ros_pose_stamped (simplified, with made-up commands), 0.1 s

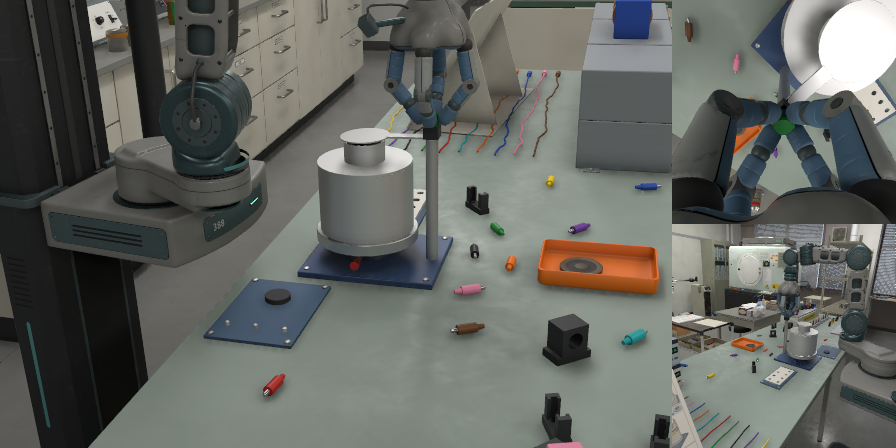R 513 29 231, 1 0 -100, -14 99 0, 15, tips 0 -17 155, 16 0 155, 0 17 156, -18 0 156. Base. Camera 904 -1099 567, -40 83 -39, 91 42 -4
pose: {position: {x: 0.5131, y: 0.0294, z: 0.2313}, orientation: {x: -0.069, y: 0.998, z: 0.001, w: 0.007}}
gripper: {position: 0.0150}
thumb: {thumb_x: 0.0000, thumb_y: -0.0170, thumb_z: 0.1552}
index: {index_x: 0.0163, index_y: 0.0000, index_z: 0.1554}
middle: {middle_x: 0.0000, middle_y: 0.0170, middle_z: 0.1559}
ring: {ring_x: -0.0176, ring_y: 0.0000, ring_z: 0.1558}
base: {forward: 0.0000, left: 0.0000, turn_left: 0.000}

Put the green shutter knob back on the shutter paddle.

pose: {position: {x: 0.5128, y: 0.0284, z: 0.2322}, orientation: {x: -0.069, y: 0.998, z: -0.001, w: 0.002}}
gripper: {position: 0.0004}
thumb: {thumb_x: 0.0000, thumb_y: 0.0039, thumb_z: 0.1427}
index: {index_x: -0.0159, index_y: 0.0000, index_z: 0.1326}
middle: {middle_x: 0.0000, middle_y: -0.0160, middle_z: 0.1330}
ring: {ring_x: 0.0154, ring_y: 0.0000, ring_z: 0.1327}
base: {forward: 0.0002, left: 0.0000, turn_left: 0.000}
